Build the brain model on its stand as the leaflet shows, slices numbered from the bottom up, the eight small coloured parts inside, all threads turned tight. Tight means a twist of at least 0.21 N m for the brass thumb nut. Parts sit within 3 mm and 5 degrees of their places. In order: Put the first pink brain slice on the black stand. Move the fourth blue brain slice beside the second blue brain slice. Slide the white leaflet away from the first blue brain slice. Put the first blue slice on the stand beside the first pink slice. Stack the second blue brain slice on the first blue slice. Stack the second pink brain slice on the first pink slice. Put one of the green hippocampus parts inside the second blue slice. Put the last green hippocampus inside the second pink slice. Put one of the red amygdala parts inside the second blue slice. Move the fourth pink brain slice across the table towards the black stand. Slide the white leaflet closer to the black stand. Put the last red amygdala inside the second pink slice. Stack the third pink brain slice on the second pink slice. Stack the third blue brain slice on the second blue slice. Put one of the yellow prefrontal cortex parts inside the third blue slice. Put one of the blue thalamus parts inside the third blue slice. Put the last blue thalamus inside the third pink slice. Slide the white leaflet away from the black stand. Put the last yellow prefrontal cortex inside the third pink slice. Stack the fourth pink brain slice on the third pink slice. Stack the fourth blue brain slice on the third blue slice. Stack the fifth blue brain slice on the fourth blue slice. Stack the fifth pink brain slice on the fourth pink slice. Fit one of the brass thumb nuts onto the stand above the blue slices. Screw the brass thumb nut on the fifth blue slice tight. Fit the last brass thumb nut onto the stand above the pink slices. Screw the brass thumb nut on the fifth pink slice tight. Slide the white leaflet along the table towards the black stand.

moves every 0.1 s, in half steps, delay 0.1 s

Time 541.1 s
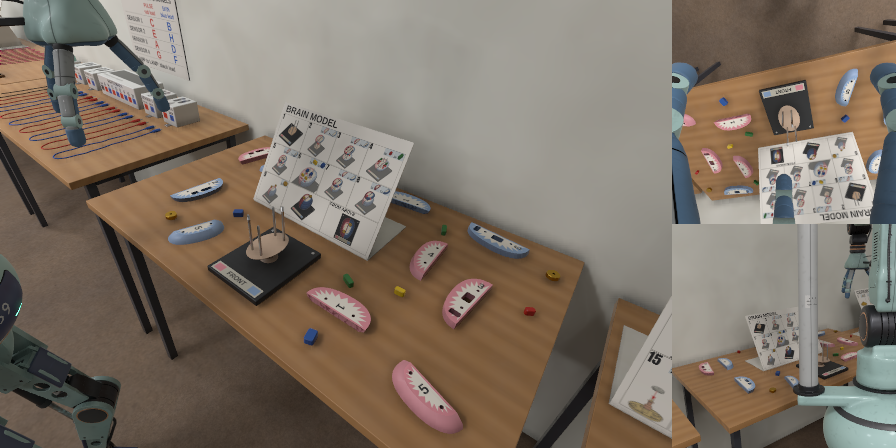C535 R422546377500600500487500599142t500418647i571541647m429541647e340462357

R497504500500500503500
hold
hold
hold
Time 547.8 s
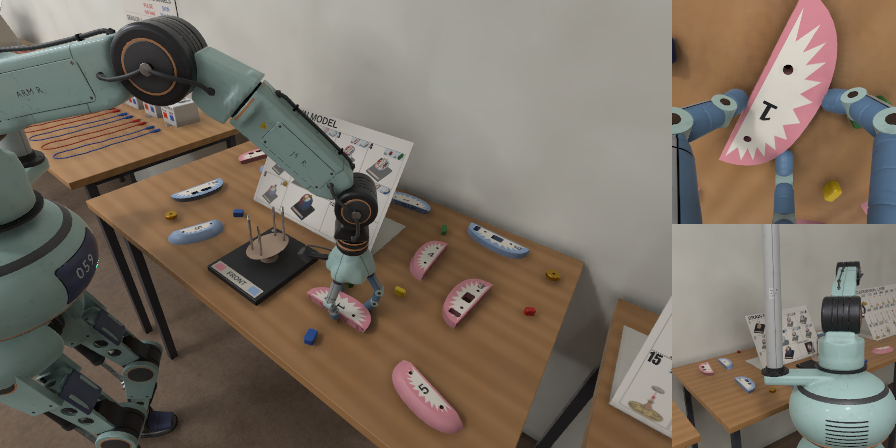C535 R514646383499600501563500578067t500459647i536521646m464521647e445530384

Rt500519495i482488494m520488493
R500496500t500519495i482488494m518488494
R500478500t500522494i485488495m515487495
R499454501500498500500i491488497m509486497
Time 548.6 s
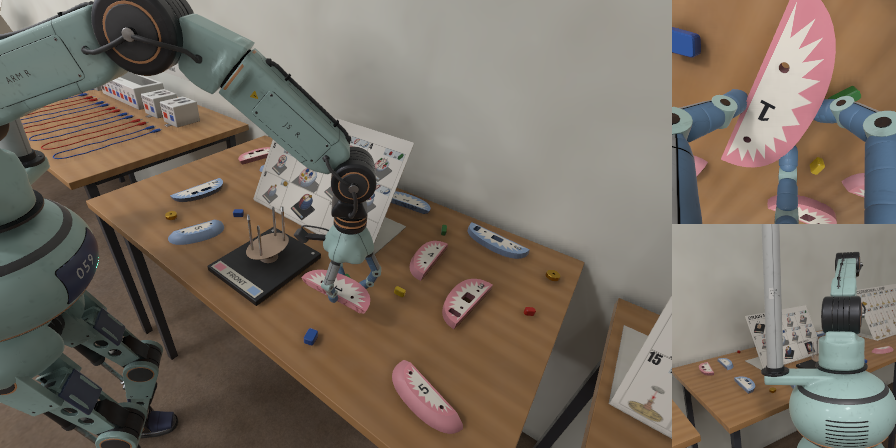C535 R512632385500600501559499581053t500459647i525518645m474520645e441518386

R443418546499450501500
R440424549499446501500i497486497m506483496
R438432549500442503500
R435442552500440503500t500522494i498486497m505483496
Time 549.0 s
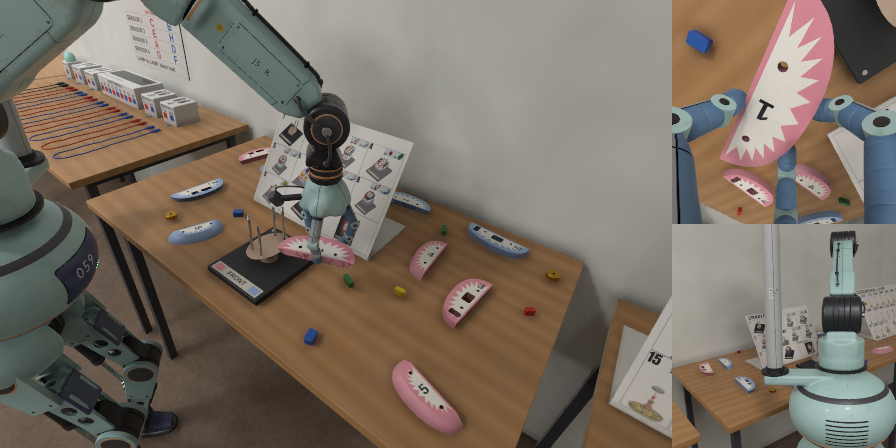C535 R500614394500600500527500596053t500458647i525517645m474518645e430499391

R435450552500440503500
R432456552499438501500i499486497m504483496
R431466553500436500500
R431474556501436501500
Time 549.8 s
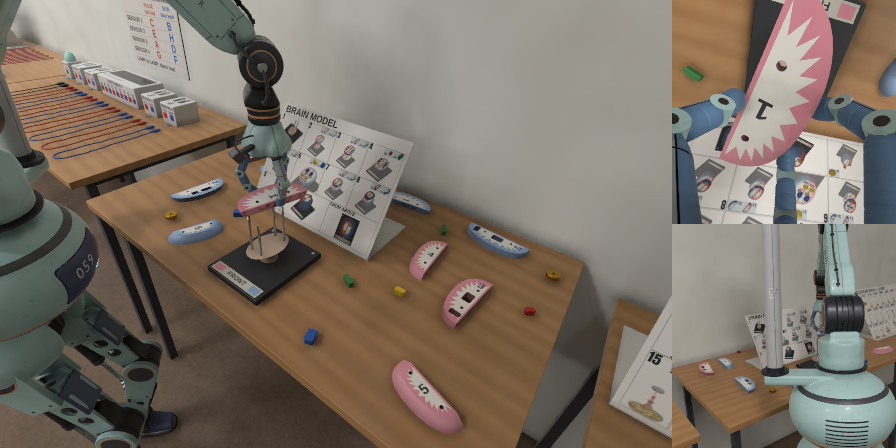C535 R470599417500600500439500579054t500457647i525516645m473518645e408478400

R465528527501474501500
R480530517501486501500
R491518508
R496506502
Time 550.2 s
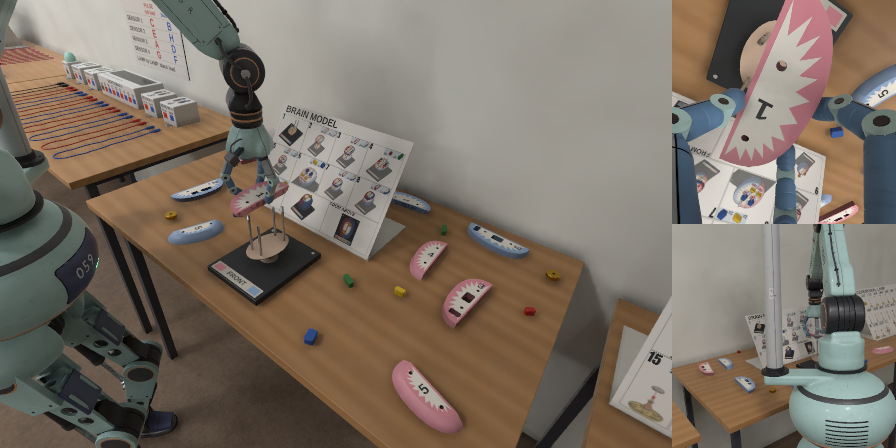C535 R462604423500600500423500564054t500457647i525516645m473518645e406478403

hold
hold
R500510506492506488500i500486497m503484496
R499520513486510477500
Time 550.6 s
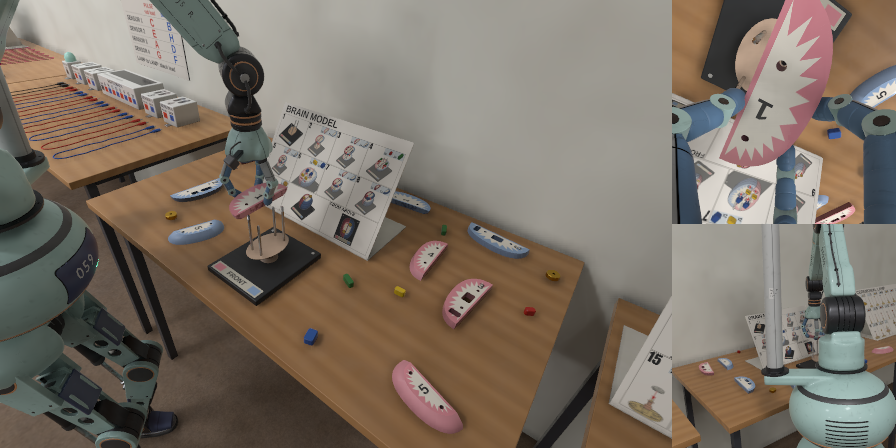C535 R462605423499600501423499564054t500457647i525516645m473518645e407478403

R499514513491506484500
hold
R501500499499500499500
hold
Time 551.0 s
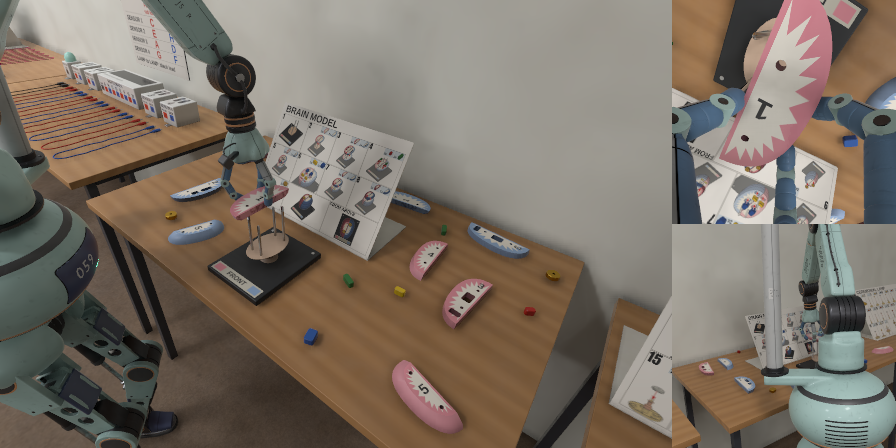C535 R462608425510599494426511567054t500457647i526516645m473518645e406478406

hold
hold
R500502500
R500504500
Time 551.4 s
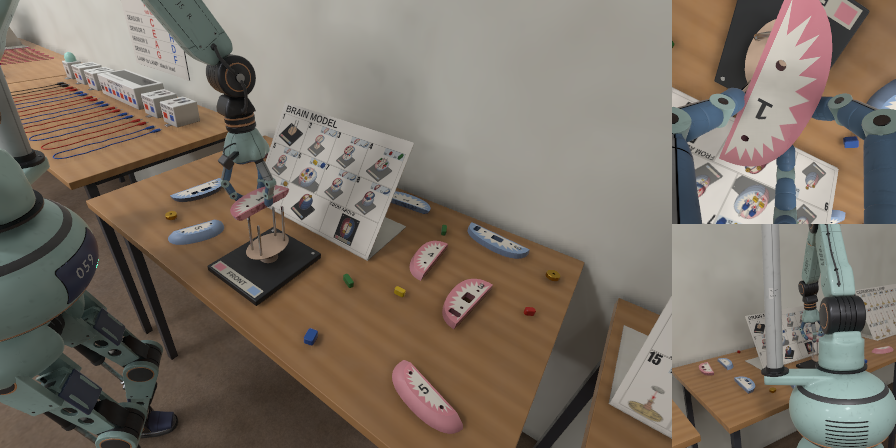C535 R462608425510599493426512566054t500457647i526516645m473518645e406478406

R500506500
R499508501
R500510500
R500510500
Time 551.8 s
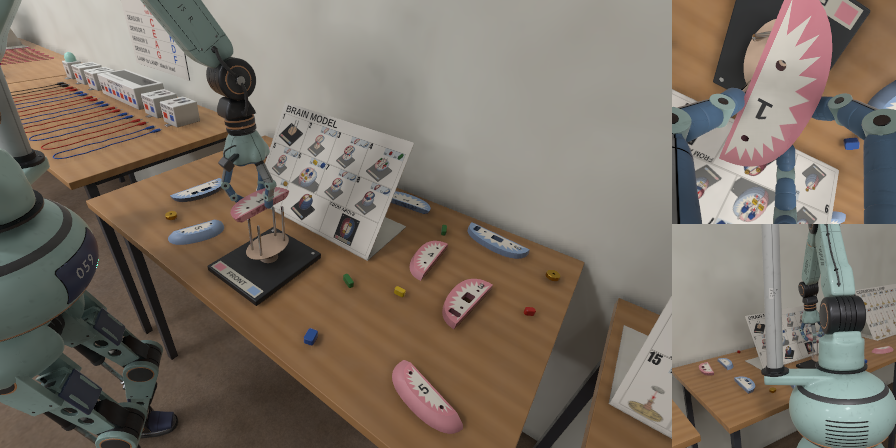C535 R462610425510599493426512566054t500457647i526516645m473518645e407479407

R499508499
R499510499
R500510500
R500510500
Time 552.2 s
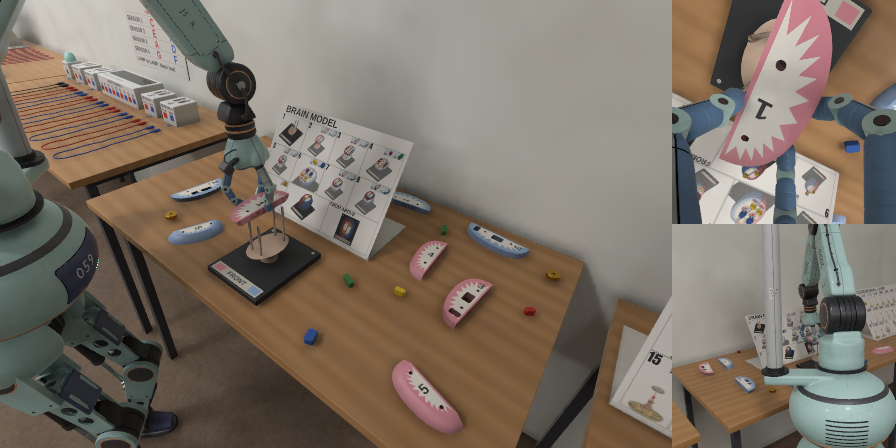C535 R462612425510599493426512566054t500457647i526516645m473518645e408480407

R500508500
R500508500
hold
R500502500
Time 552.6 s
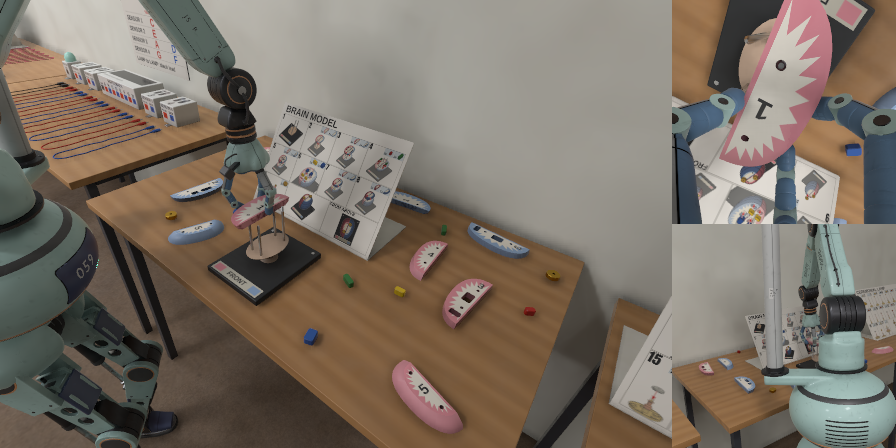C535 R462614425510599493426512566054t500457647i526516645m473518645e409481408

hold
hold
R500518500
R500536500
R500550500
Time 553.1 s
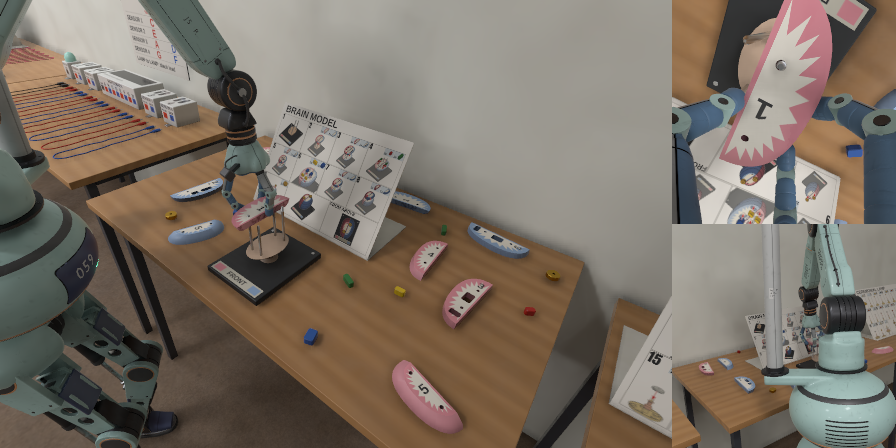C535 R462617425510599493426512567054t500457647i526516645m473517645e412483409

R500556500
R500556500
R500552500
R500540500
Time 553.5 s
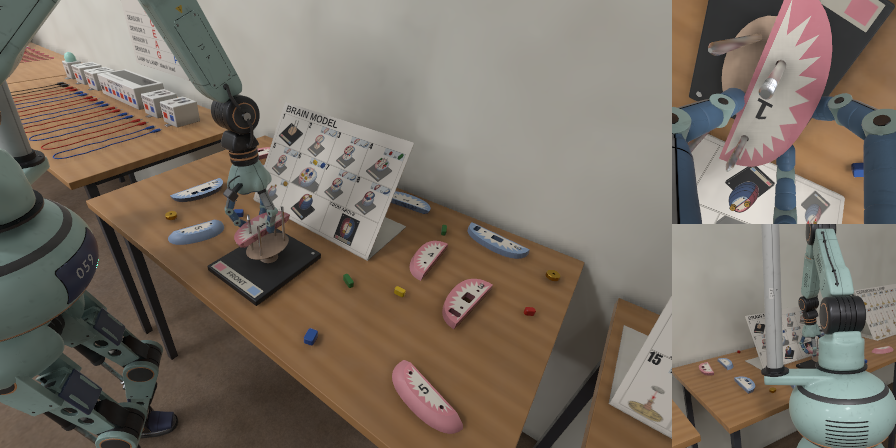C535 R462629425510599493426512566054t500457647i526516645m473517645e419491411

R500528500
R500512500
hold
hold
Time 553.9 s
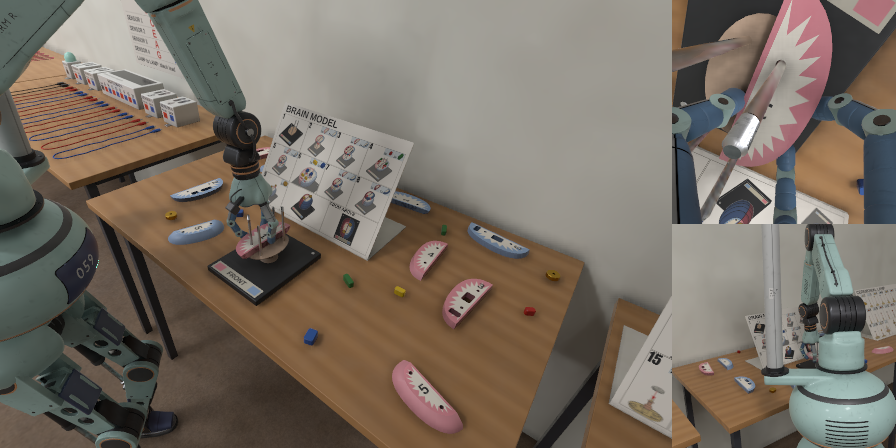C535 R462634425510599493426512566054t500457647i526516645m473517645e421493412

R500500500t500512497i499496499m503494499
Rt500501500i499500500m501500500
Rt500498500i502501500m498501500
Rt500496500i504501500m496501500
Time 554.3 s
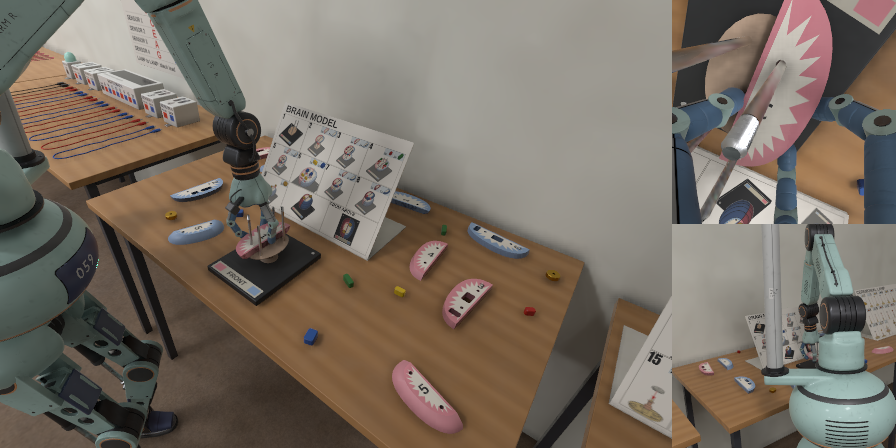C535 R462634425510599493426512566056t500455647i526517645m473519645e421493412

Rt500490500i515507501m486506501
R500496500t500489500i518508501m482507501
R500482500t500495500i513507501m487505501
R500464500t500503499m494502500
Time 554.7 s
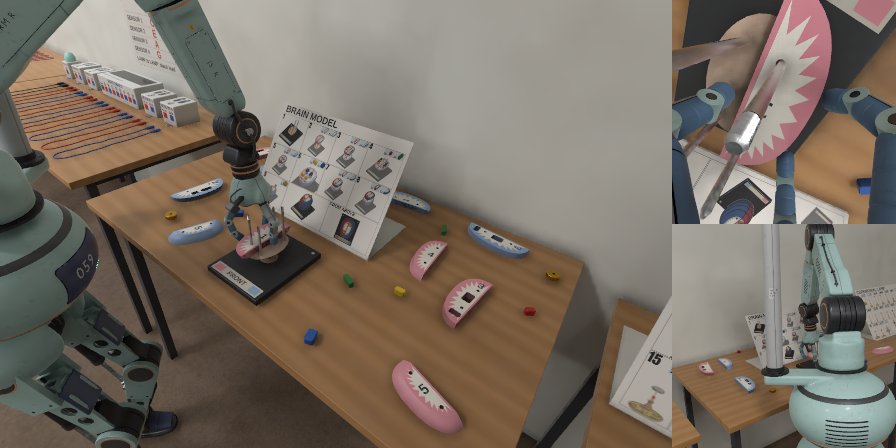C535 R462632425510599493426512567085t500445647i542524646m458525646e420492412

R500442500
R500424500t500503500
R500416500
R500416500
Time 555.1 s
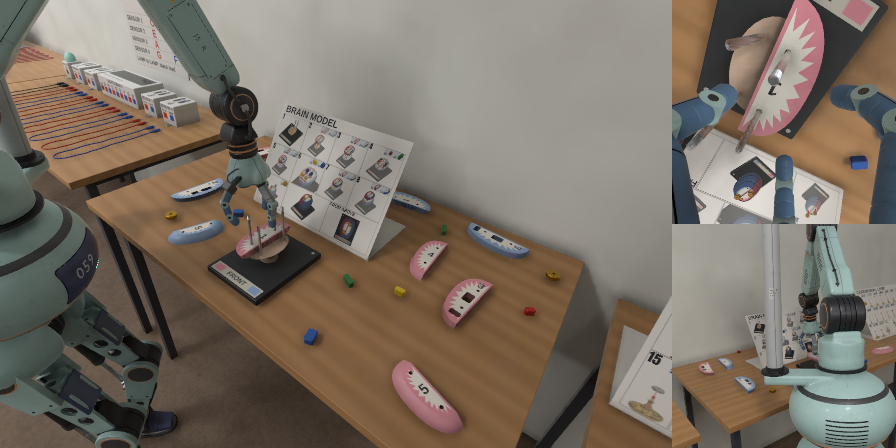C535 R462617425510599493426512566084t500450647i543525646m457525646e411483408

R500426500
R500442500
R500468500
hold
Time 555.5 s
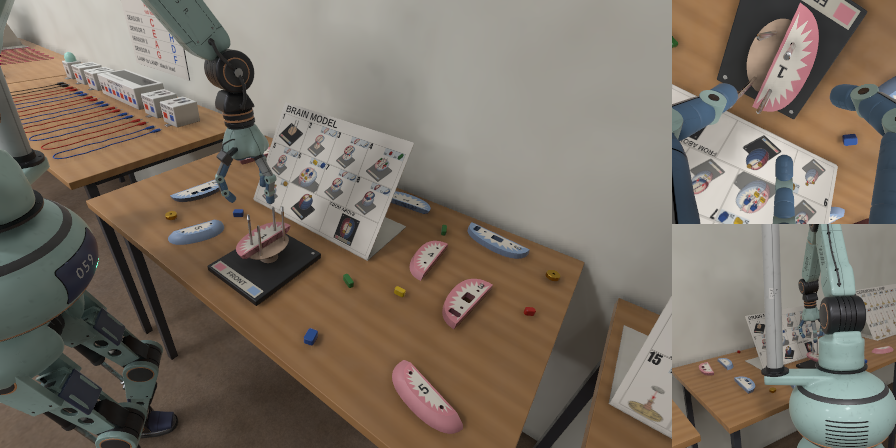C535 R462605425510599493426512566084t500450647i543525646m457525646e404477405

hold
hold
R500500500t500511500i508504500m491505500
Rt500513500
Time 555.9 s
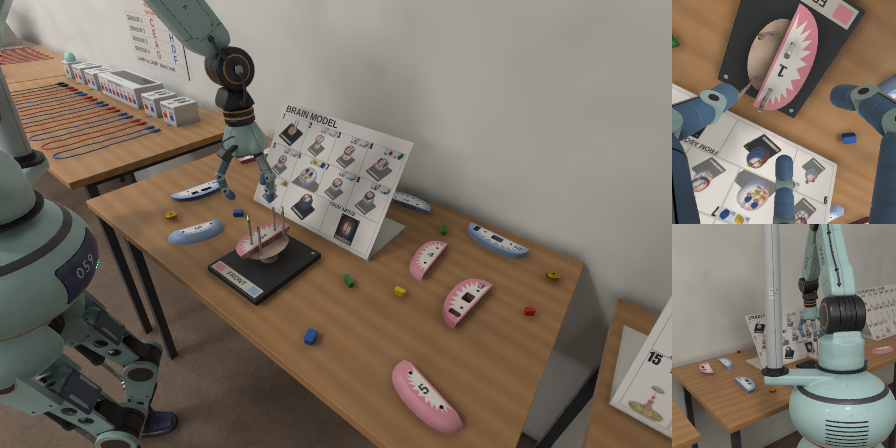C535 R462604425510599493426512566084t500450647i543525646m457525646e403477405

Rt500513500i508504500
Rt500508500i506503500m494503500
Rt500505500
Ri504502501m496502501
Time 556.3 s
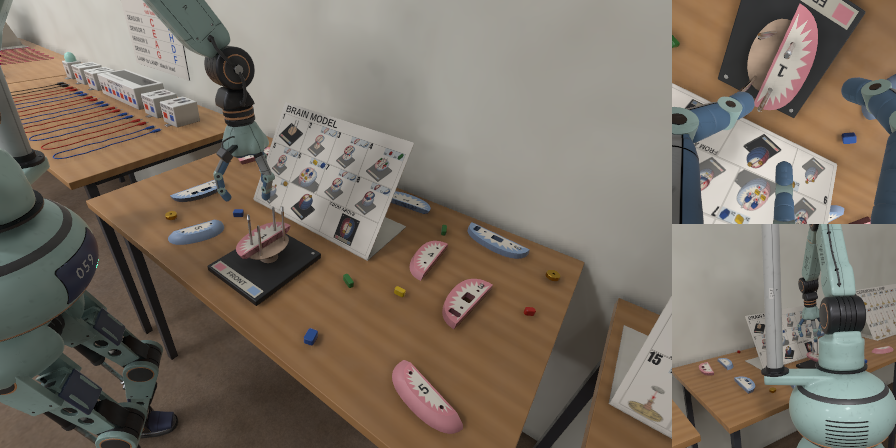C535 R462604425510599493426512566088t500465647i552530646m447531647e403477405

Ri503502501m497502501
Ri503502501m497502501
Ri504502500m496502500
Ri504502500m496502500
Ri504502500m496502500
Ri503502500m496502500
R497498503i505503500m494503500
R484492509i505503500m494503500
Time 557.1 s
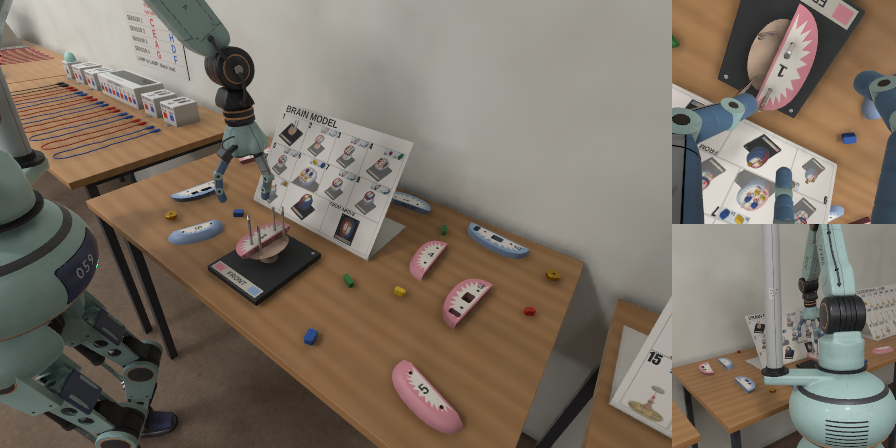C535 R462604425510599493426512566101t500466647i561535647m438536647e403477405

R467486519i505503499m495503499
R443490537500502500500i504502499
R422498554
R409506569
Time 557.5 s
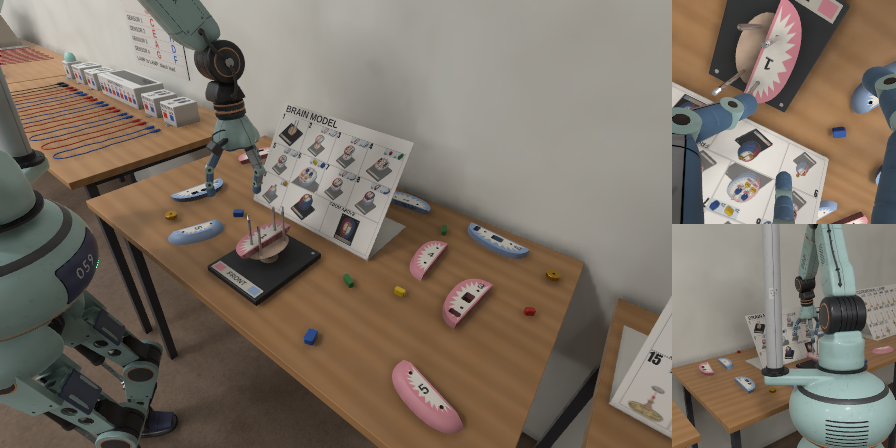C535 R455602429510599493427512567109t500466647i566538647m432539647e399474406

R401512578
R400518585500502503500
R405522592
R418526598
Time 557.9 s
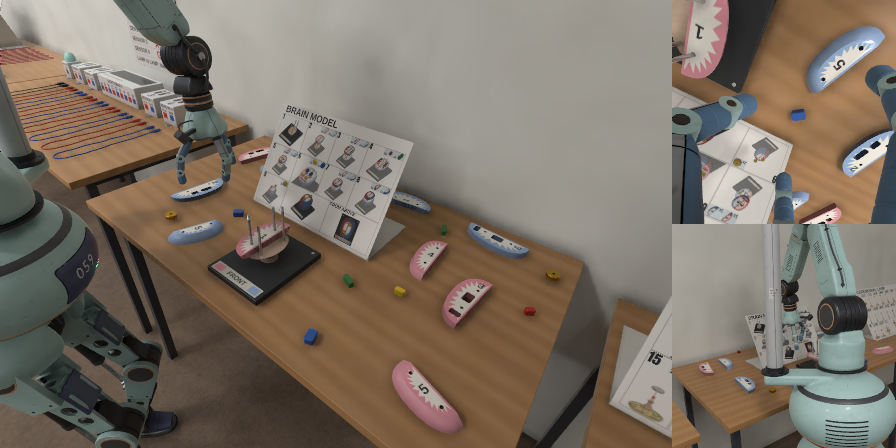C535 R431605448510599492427513568110t500466647i568539646m432539647e390473416

R427530606502502504500
R443534612
R461536618503502503500
R488538624503502503500
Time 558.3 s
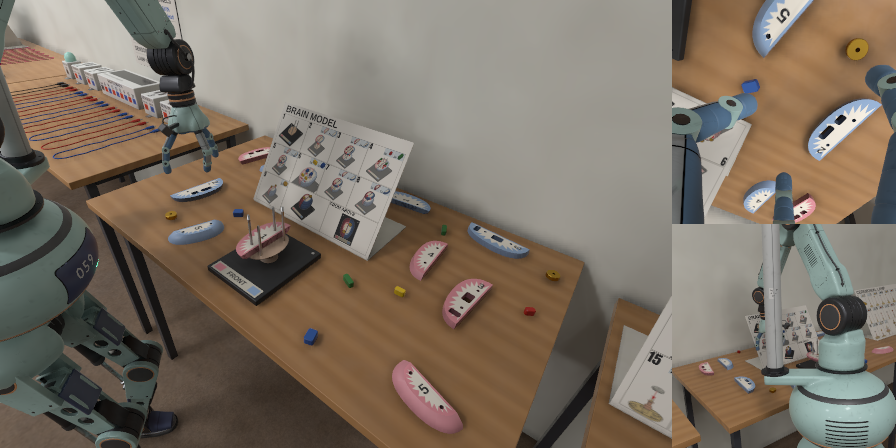C535 R417612470509599492428513568111t500466647i568539646m432539647e389480432

R514540625
R542540618
R561538611501502501500
R581536602
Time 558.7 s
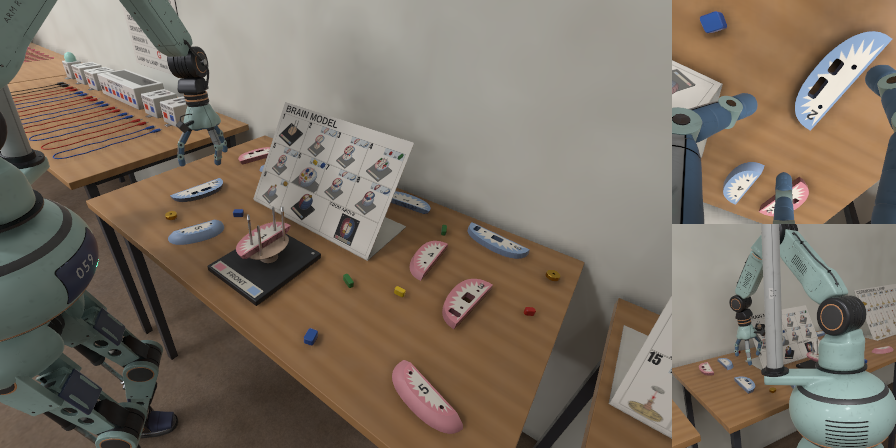C535 R420619493508599492428512569111t500466647i568539646m432539647e392492445

R593534591
R601534579503500500500
R603534568503502500500
R595532556
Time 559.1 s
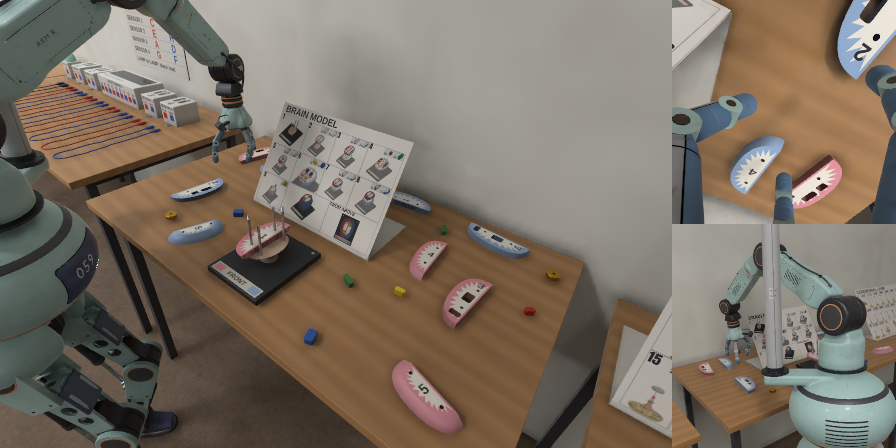C535 R440627515507599491429511570111t500466647i568539646m432539647e403518459

R580528542503500500500
R560526529
R539524516
R520514507
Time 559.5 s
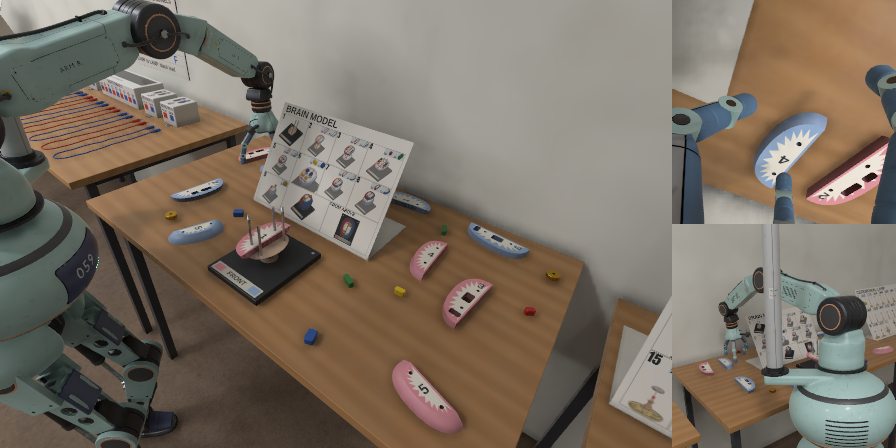C535 R455633524506599492429510570111t500466647i568539646m432539647e409537462

R509506502
hold
hold
hold
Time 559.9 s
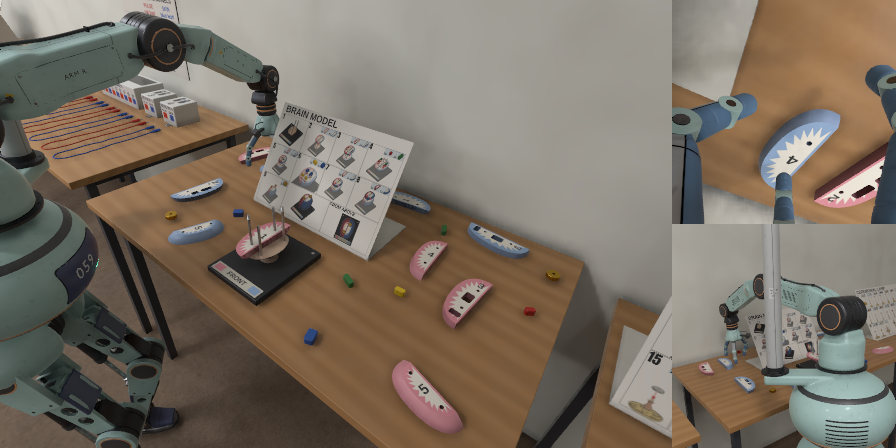C535 R457634524506600492429510570111t500466647i568539646m432539647e409538462

B502504500
B504512500
B507521500
B510527500
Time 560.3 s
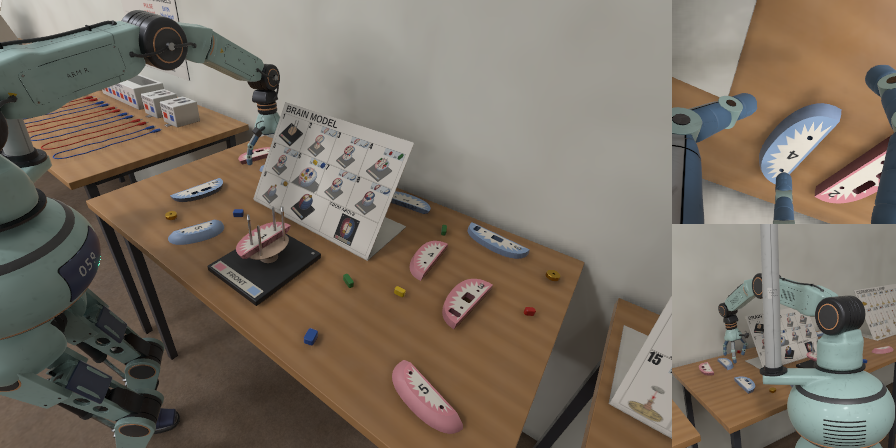C535 R458634529507600493429510570111t500466647i568539646m432539647e410538467

B511529500
B511528500
B510525500
B507518500
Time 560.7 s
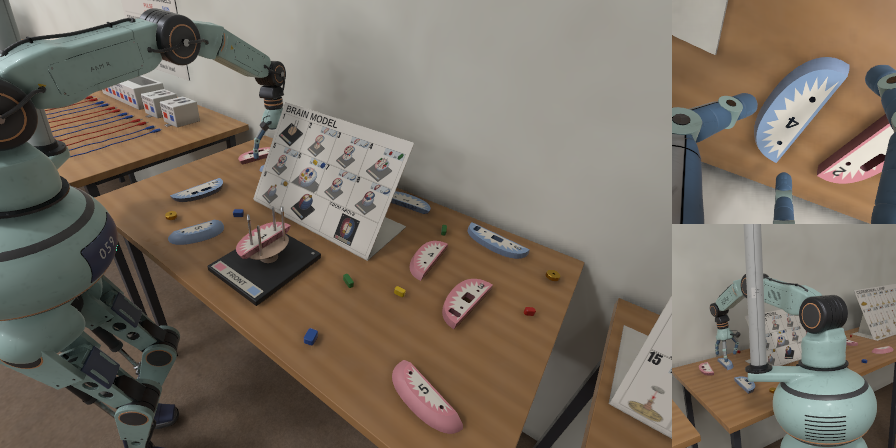C535 R461634541506600493429510570111t500466647i568539646m432539647e412538476

B503510500
hold
hold
hold
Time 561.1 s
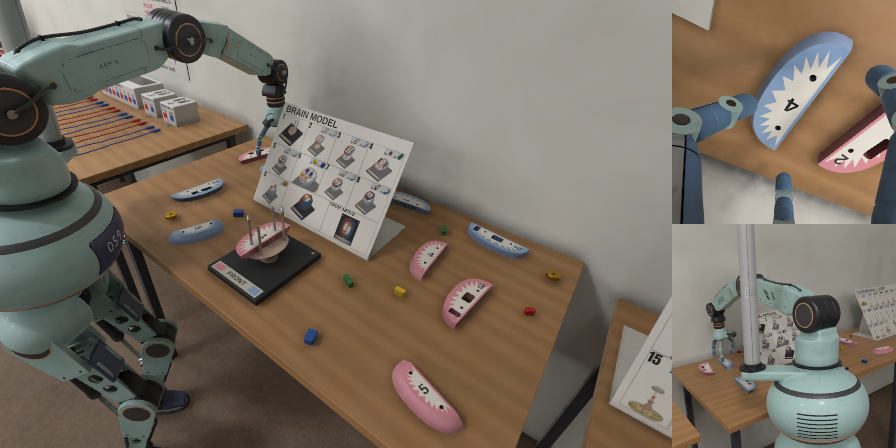C535 R461634545506600493429510570111t500466647i568539646m432539647e414538482

hold
hold
hold
hold
R503526497
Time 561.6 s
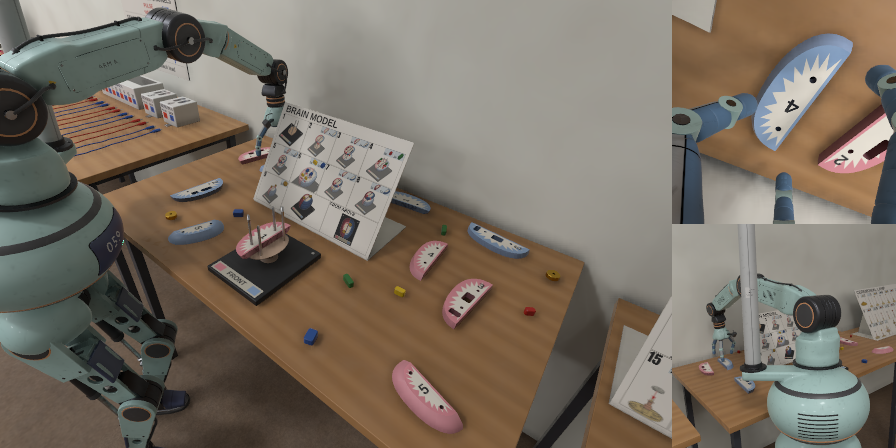C535 R461634544506600493429510570111t500466647i568539646m432539647e413538482

R505550497
R504556498
R501542499
R500524500
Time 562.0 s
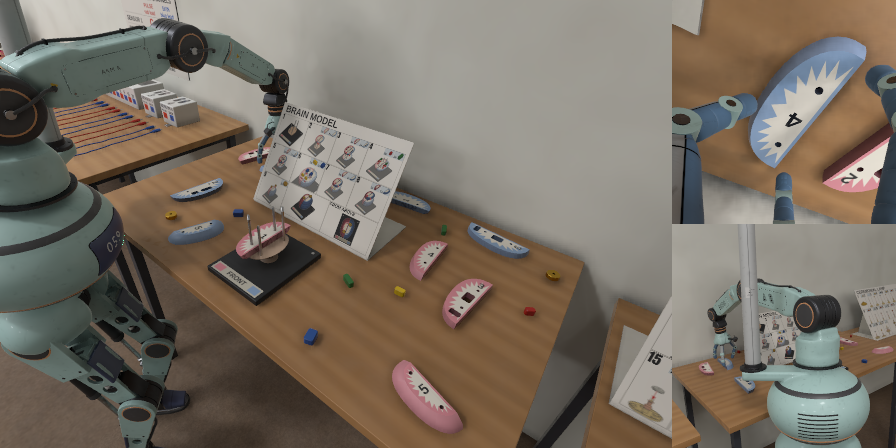C535 R462642544506600492429510570111t500466647i568539646m432539647e414544482

R500510500500502500500
hold
hold
Rt500510500i497499500m504498500
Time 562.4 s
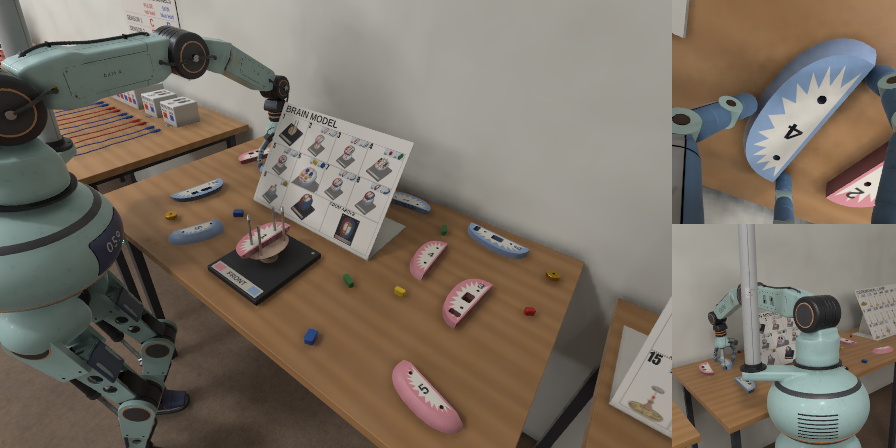C535 R462646544506600492430510571111t500466647i568539646m432539647e414547483

Rt500513500
hold
Rt500513497
Rt500518494i498497501m501498501
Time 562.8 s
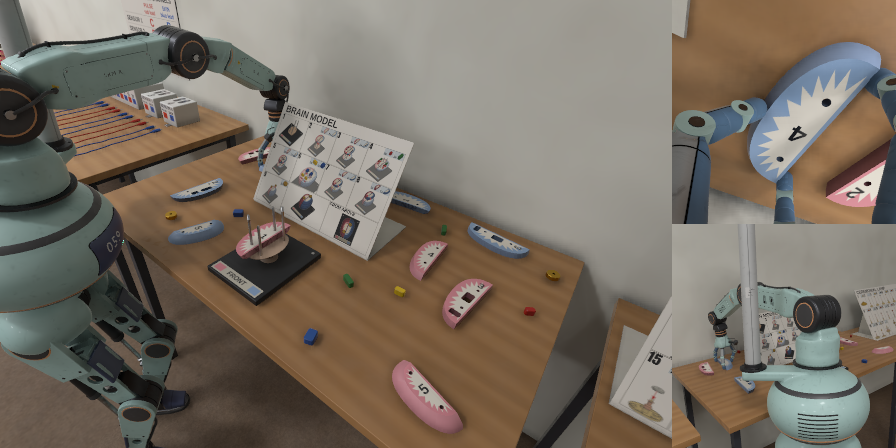C535 R462646544506600492430510571101t500475648i565539646m435539646e414547483

Rt500520491i497495501m502496501
Rt500519491i497491502m502492502
Rt500516491i496487502m503487502
Ri495483503m504483502
R500500500
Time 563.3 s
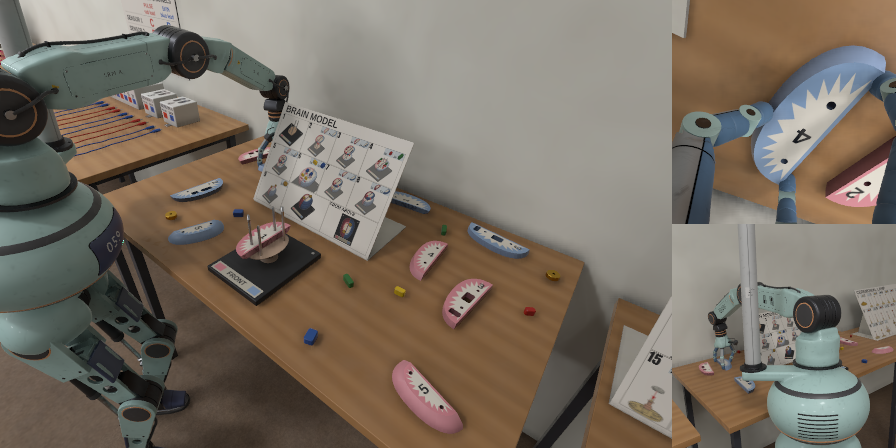C535 R462646544506600492430510571100t500481646i565542646m435542646e414547483

hold
hold
hold
R500496500
